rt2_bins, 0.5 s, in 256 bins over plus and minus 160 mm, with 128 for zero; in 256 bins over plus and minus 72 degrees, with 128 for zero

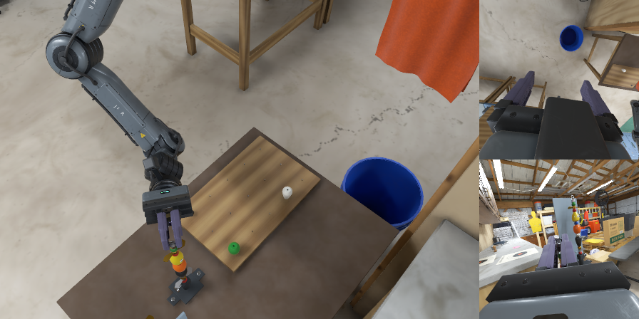R 396 -588 267, 78 -55 31, -57 -82 0, 13. L 541 374 592, 0 0 -100, 0 -100 0, 94. Base. Camera 710 -742 1040, -37 40 -84, 74 68 0

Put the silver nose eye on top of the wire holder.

0 129 129 131 128 129 103 235 128 128 128 128 128 128 0 128 128 128
